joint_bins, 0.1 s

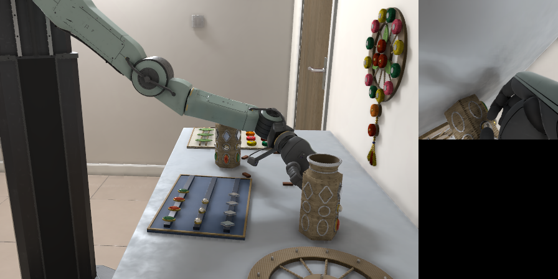R joints -52 44 32 -73 -54 -21, 703 430 69, 78 -62 -8, 50 70 -52, 5, tips 22 39 129, 24 74 131, 8 52 90, -13 48 79. Torso joints 644. Camera 1261 -188 431, -82 50 -29, 52 85 1

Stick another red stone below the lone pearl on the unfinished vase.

127 121 143 133 122 133 13 128 128 128 128 128 128 128 128 128 128 128 128 128
